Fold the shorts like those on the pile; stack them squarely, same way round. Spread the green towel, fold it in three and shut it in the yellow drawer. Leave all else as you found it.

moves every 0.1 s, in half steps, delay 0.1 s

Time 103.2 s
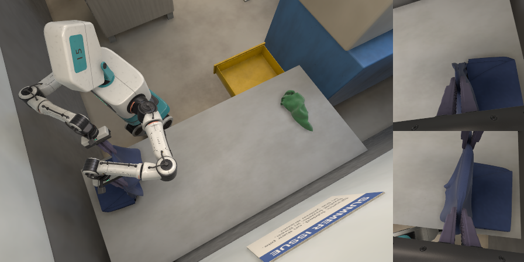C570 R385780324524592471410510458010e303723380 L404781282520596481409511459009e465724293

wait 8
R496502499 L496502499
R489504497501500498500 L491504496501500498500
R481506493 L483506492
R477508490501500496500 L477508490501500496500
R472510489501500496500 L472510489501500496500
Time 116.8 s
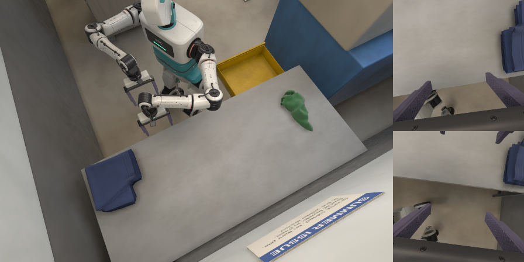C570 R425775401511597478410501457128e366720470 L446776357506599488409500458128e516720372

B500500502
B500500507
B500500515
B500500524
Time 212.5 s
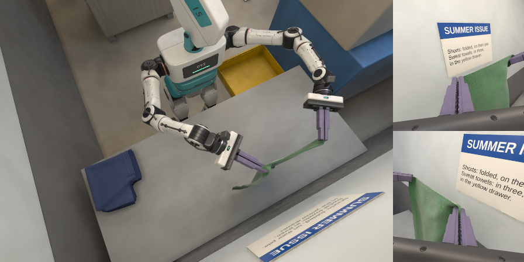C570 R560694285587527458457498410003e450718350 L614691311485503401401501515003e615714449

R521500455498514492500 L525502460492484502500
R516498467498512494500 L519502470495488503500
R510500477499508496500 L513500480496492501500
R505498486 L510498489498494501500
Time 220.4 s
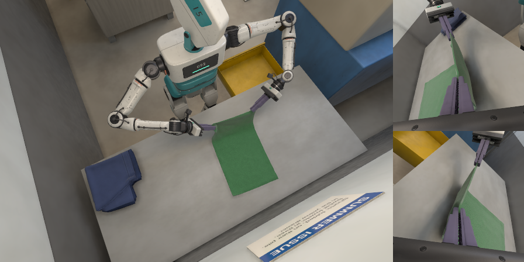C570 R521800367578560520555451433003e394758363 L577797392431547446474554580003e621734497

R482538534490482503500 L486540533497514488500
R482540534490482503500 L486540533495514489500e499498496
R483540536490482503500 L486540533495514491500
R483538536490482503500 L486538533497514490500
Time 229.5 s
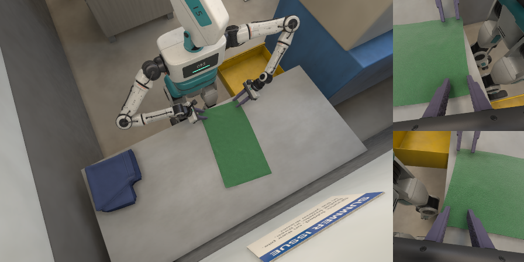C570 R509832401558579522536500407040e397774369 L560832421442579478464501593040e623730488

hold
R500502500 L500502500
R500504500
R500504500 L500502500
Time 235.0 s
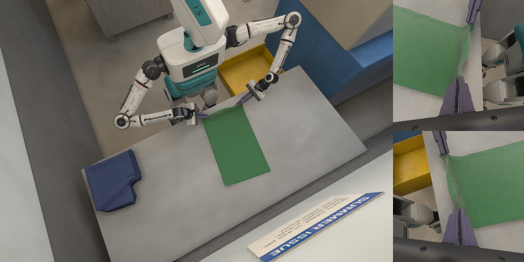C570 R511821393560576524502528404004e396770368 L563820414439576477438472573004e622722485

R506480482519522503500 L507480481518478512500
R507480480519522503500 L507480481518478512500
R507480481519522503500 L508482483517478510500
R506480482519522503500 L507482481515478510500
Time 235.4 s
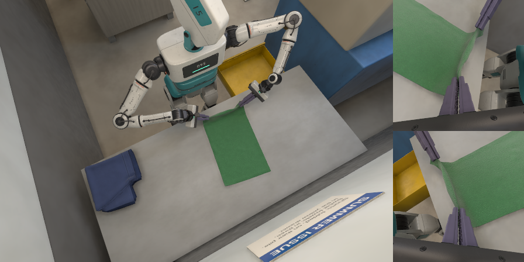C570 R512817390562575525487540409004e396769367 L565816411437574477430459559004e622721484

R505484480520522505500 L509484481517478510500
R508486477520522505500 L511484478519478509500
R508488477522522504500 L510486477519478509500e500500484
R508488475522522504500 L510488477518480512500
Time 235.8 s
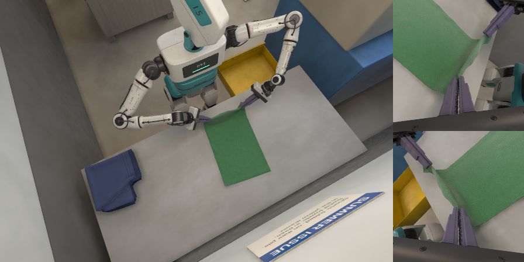C570 R514813385564573525470554421004e396768367 L567812406436573476425446538004e622718482

R508488475520520505500 L511488478518478512500
R508490477520520505500 L511486478519478509500e501506487
R506490476521522503500 L512486476519480509500e501504489
R505488474521522503500 L512488476517480510500e499498480
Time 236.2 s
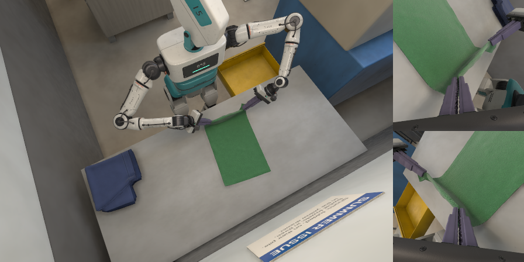C570 R516811380565571527458563435004e397768366 L569810401434571476425437520004e622719479

R506488476520520505500 L510488477517478510500
R508488475520520505500 L511486478519478509500e498498486
R508490475520522505500 L513486478520478511500e501506489
R505490474520522505500 L513488478518480512500e501502487
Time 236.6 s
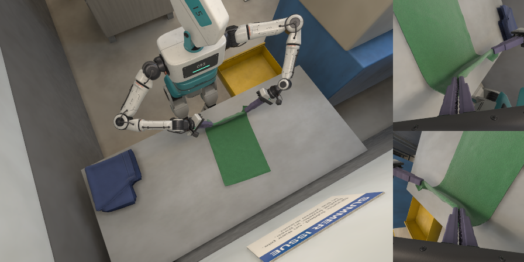C570 R518808374568569527446571455004e398768365 L571806396432569475429429497004e622718475

R504490476520518505500 L513490480517482508500e498496486
R503492481516516504500 L512492482514484507500
R502494485511514503500 L508492485512486505500
R501496489507510502500 L508494492507490504500
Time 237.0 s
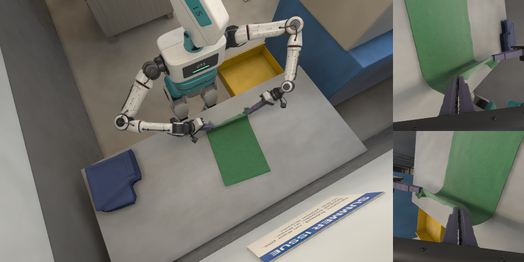C570 R519806370569567527439574472004e399768364 L573804391430567474436426480004e622718472

R498498494505504503500 L505498497
R497500497 L504500499502498499500
hold
hold
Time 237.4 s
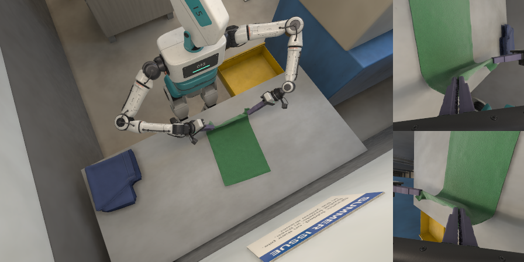C570 R520805369569567527437574477004e399768364 L574803390430566473438425476004e621718471

hold
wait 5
R498502494503508503500 L503504495506494498500e500504494
R499504490509514504500 L503508487512488497500
R501506487512516505500 L504508484514486496500e499502488
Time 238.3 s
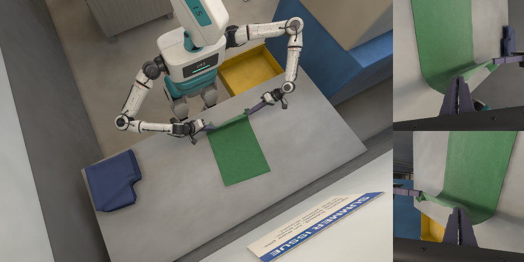C570 R520805368570567526436574481004e399768364 L574804389431567474439426472004e621718471

R501506487510514506500 L502506485512488499500
R500502494505510505500 L504506491508492500500
hold
hold
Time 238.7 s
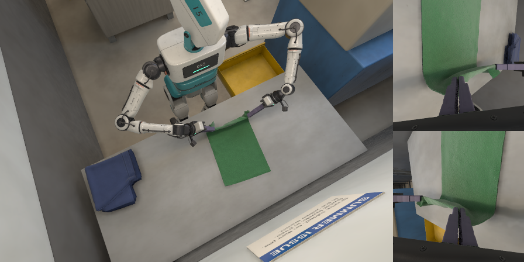C570 R520806366570567525433573491004e400768364 L574805386433570474441429462004e621718468

hold
R498502499500500500500
R498500499
hold
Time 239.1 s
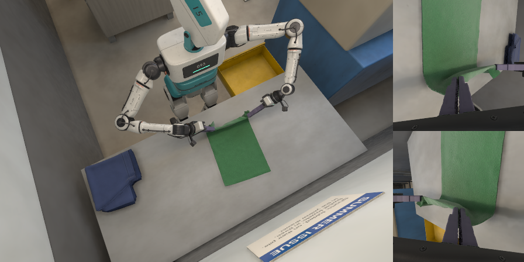C570 R520806366570567525433573491004e400768364 L574805387433570474441429462004e621718468

Re499500496 L502498501e500502506
Le498506509
Re499510496 Le498508509
Re501512496 Le498510509
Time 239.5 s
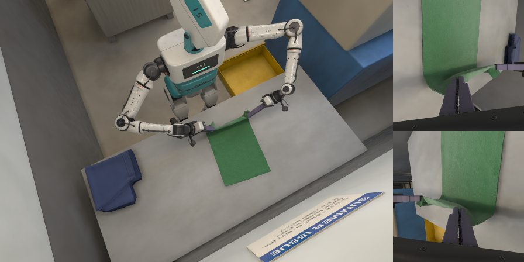C570 R520806366570567525433573491004e399769363 L574805387433570474441429462004e621719469

Re501516496 Le497514511
Re500518494 Le497516511
R498498501e502520493 Le497518511
Re502522493 L501498502e495520514
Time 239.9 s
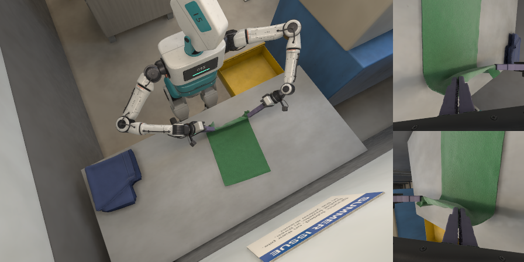C570 R520806366570567524433573491004e400772362 L574805387433570474441429462004e620722471

Re504524493 Le495522514
Re504526493 Le495524514
Re506526492 Le495524512
Re506524490 Le495524512
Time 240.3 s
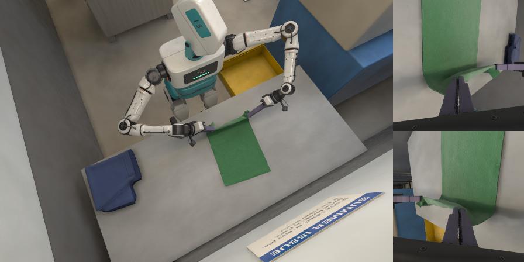C570 R520806366570567524433573491004e400778361 L574805387433570474441429462004e620727473

Re506524490 Le495526512
Re508526490 Le495526512
Re508526492 L502498499e494526510
Re508524492 Le494526510
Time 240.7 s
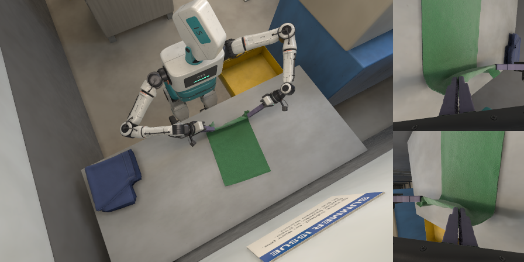C570 R520806366570567524433573491004e402784359 L574805387433570474441429462004e618733476

Re508524492 Le494526510
Re510524491 Le494526508
Re510524491 Le494526508
Re510524491 Le494526508
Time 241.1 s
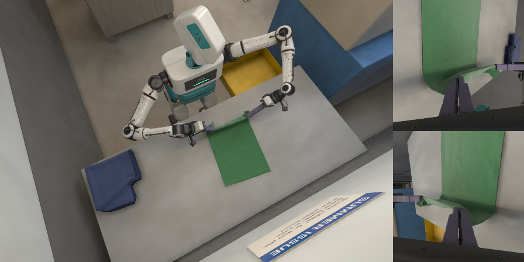C570 R520806366570567524433573491004e404789357 L574805387433570474441429462004e617739477

Re510522491 L502500501e493526506
Re510522491 Le493526506
Re510520491 Le493524504
R498500501e507516494 Le495518503
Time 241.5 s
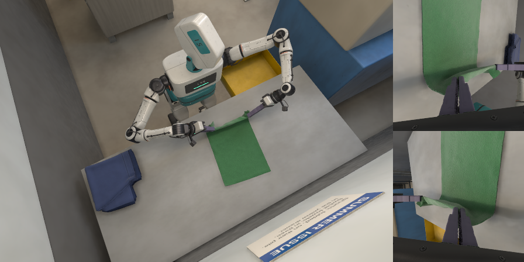C570 R520806366570567524433573491004e406794355 L574805387433570473441429462004e616745478

Re505510497 Le497512503
hold
R499502498e503506497 L502502501e498506501
hold
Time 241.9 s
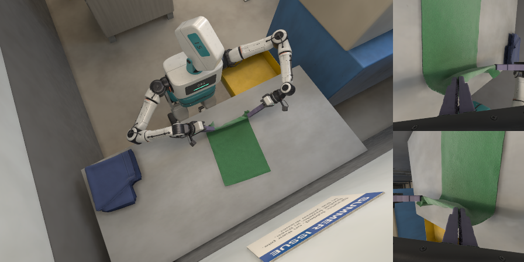C570 R520806366570567524433573491004e407797354 L574805387433569474441429462004e615748479

hold
hold
R498502501
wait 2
R499504496502502501500 L501504498502496499500
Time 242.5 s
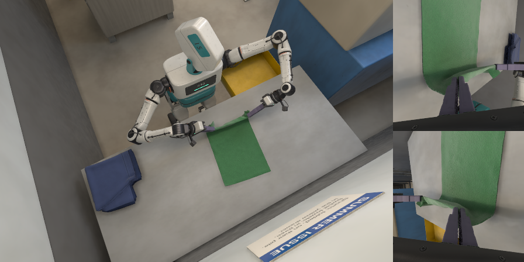C570 R520806366570567524433573491004e408798354 L574805387433570474441429462004e615749479

R498506494507506502500 L503506495506492500500e504508499
R500508492509510504500 L506508492509488504500
R501508487513514503500 L508510490512484505500e509518495
R500510485516516504500 L507510488514480507500e509520495
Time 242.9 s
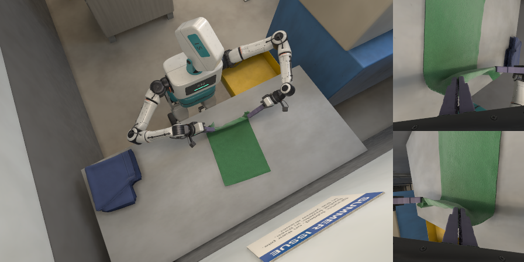C570 R520807366570567525432573495004e407798354 L574806386434570473443429458004e616750478

R500512484518518506500 L508512485517478508500e509518494
R502512483518520506500 L510512483517476508500e509518494
R501512481520520505500 L510512483517476508500e507516494
R499514482520520505500 L510512483517476508500e507516494
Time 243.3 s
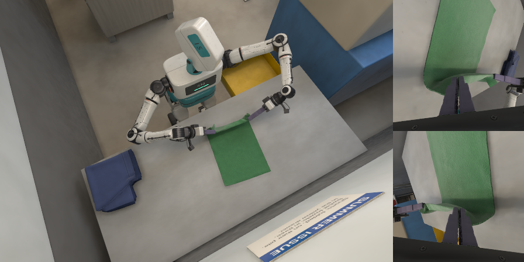C570 R521809362571566524430570514004e407799355 L576808382434569470456432441004e618754477

R499514482518520506500 L510512483517476508500e507514494
R500512484518520506500 L510514485518476506500e504510493
R500514484518520506500 L510514485518476506500e502506493
R501514481518520506500 L510512483517476508500
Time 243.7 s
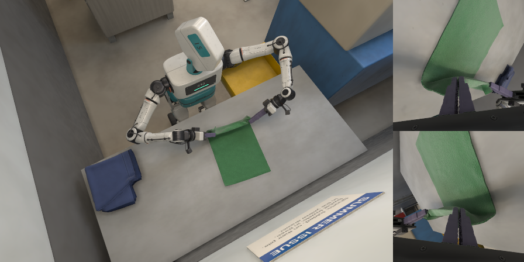C570 R521811359572565523431564534004e406799355 L577811379435569468471438427004e619757475

R501512479518520504500 L510512483517476508500
R501512481519520503500 L510512485517476508500
R499514482520520505500 L508512485517476508500e500502492
R502514483520520505500 L510514485517476508500e502508493
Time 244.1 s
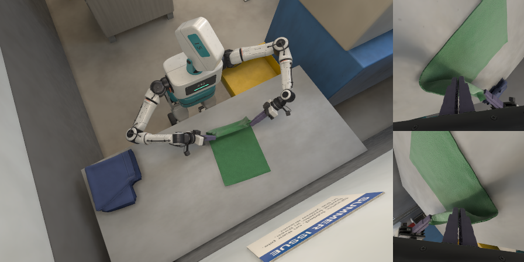C570 R522813355574564522435558549004e405800356 L578813375436569466486446417004e619756473

R504514482518520506500 L510514483517476508500e502506491
R502514483518520504500 L508514483515476508500
R502514483519520503500 L508514483515476508500
R504514482519520503500 L508514483515476508500
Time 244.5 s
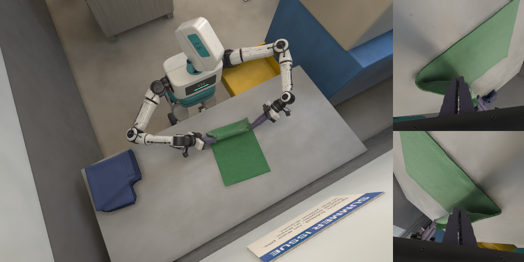C570 R523816352575563520443546567004e405801356 L580816372438569462507457410004e619757471

R504512482519520503500 L510514485517476508500e500502492
R504514482519520503500 L510514485517474508500e502508493
R504514482520520505500 L508514483515474508500
R504514482518520506500 L508514483515476508500
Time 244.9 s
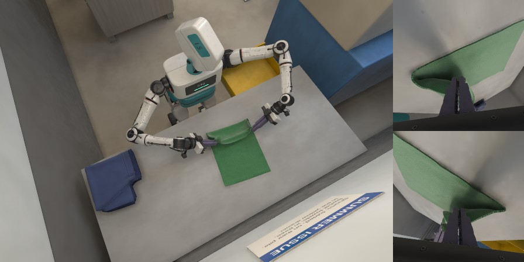C570 R524819348576562518453534581004e405802356 L581819368440569460526469409004e619758469

R504514482518520504500 L508514485517476508500
R504514482519522503500 L508514485517476508500
R502514485519520503500 L510512483515476508500e499502490
R502512485518518504500 L508514485513478509500e502510493
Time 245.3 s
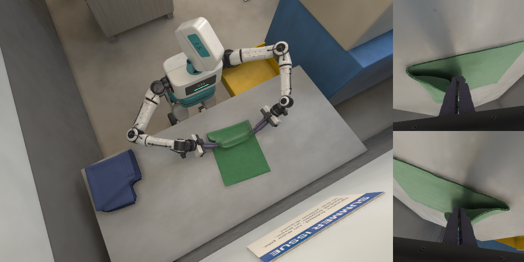C570 R525822345577562516465521591003e405802356 L582821364443570457543481412004e618757466

R503512487515516502500 L507512488512480507500e500506494
R501510489511512501500 L506508492509486504500
R500506492507508502500 L505504495507490502500
L505504497
